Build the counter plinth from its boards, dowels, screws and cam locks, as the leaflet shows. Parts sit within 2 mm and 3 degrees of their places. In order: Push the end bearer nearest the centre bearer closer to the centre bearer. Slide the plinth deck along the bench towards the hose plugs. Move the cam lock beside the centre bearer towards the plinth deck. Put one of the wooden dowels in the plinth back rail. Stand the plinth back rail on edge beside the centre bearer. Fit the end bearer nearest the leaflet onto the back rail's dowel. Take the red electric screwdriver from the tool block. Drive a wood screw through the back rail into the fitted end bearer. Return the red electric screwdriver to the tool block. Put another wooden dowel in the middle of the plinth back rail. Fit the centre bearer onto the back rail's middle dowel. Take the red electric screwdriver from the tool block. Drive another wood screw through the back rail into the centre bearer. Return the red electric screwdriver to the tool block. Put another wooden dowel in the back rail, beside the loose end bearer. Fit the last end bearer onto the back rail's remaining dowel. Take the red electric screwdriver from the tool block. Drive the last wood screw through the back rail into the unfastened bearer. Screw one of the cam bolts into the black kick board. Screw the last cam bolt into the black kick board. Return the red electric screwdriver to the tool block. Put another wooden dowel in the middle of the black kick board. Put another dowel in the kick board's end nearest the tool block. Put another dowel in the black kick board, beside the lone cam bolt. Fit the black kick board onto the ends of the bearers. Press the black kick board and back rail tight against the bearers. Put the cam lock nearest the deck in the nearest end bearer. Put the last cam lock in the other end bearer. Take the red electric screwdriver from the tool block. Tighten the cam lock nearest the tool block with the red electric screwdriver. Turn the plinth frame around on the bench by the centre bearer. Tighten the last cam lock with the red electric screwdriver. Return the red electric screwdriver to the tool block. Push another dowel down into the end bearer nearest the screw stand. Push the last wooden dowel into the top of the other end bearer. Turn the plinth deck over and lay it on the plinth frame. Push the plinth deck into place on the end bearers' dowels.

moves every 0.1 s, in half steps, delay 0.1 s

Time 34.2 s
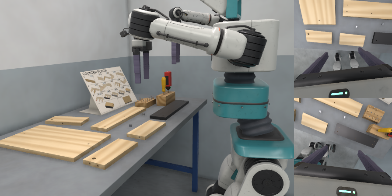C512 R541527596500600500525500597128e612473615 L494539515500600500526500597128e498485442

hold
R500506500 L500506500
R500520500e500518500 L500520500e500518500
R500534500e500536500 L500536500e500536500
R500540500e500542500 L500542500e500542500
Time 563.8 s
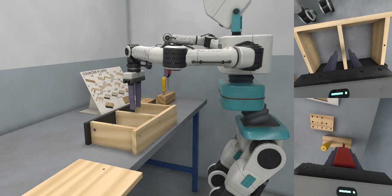C512 R537557689500600499546501589042e611499680 L484575531500600500454500411043e525513468

R500498500 L499562501
L499558501
L497550500
L499544501
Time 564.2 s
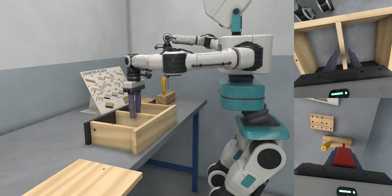C512 R537557689500600499546501589042e611499680 L484587532500600500454500411043e525518469

L500536500
L500530500
L500516500
hold
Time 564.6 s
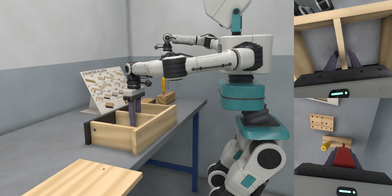C512 R537557689500600499546501589042e611499680 L484595532500600500454500411043e525522469

hold
L500500500500500500460
L500500500500500500460
L500500500500500500460
hold
L500500500500500500460
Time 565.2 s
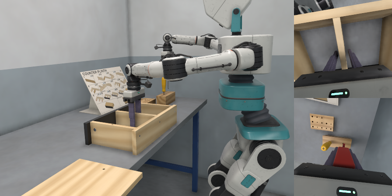C512 R537557689500600499546501589042e611499680 L484596532500600500454500411040e525522469

hold
hold
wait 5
L500490500
L500482500501502499500
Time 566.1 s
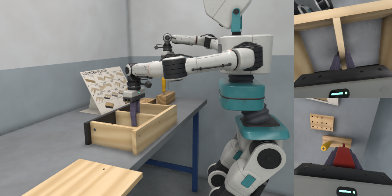C512 R537557689500600499546501589042e611499680 L484596532500600499454499411017e525522469

L501478499501510499500
L504474496501518499500
L504476496501526501500
L504482493500530503500
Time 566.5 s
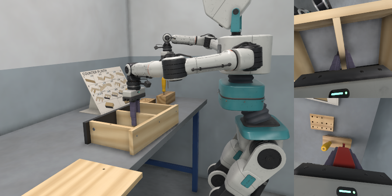C512 R537557689500600499546501589042e611499680 L484595531501600500445500417017e525521468

L504480490500528500500
L504484493500520500500
L503492497501510501500
L503500500
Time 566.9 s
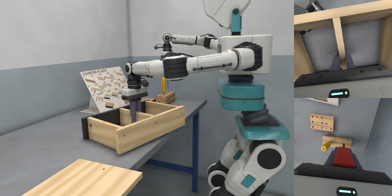C512 R537557689500600499546501589042e611499680 L485594529500600500429500429017e526521466

L501500499
L500498500
hold
hold
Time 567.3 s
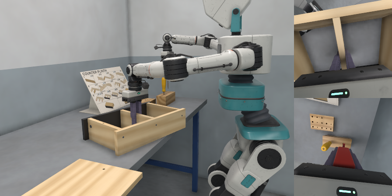C512 R537557689500600499546501589042e611499680 L485596529500600499429499429017e526522466

hold
hold
R499454487500496500500e493476493
R494410475500492500500
R492392463500490500500
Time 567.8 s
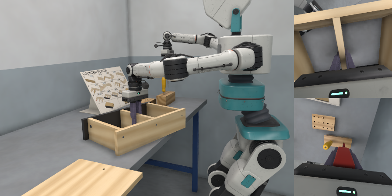C512 R536551688500600499544501590042e610497680 L485596529500600499429499429017e526522466

R493402459501490499500
R487418445500488500500
R482434425500488500500
R478458409500490500500e473466479
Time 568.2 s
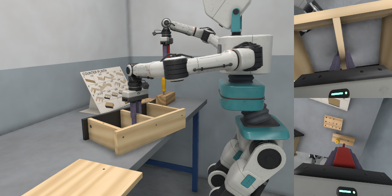C512 R534531677500600499536501593042e606489676 L485596529500600499429499429017e526522466

R476478402500490500500e473470479
R476490399500490500500e470478479
R475498398499490501500e466482477
R475510398499490501500e466486477
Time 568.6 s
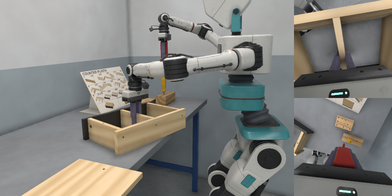C512 R528527652500600500528500596042e597481670 L485596529500600499429499429017e526522466

R478522404497490500500e463490477
R482542414497490500500e466500483
R486556421494490500500e470510490
R496548411479492496500e472518494
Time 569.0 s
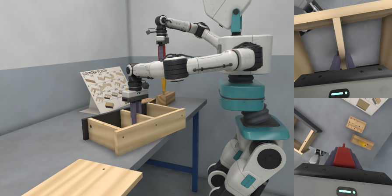C512 R524534635501600499522500598042e591480666 L485596529500600499429499429017e526522466

R503528395459494490500e476522498
R512508384448496487500
R519492380443500486500
R523478381441504483500
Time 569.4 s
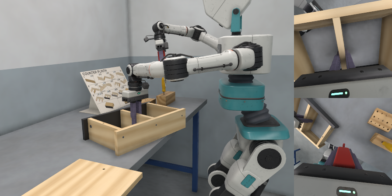C512 R525540611510595470519528594042e586485665 L485596529500600499429499429017e526522466

R526468387441508480500e494538511
R524462397441514480500e503540517
R523458407442518479500e510542521
R519460422444522477500e520544526
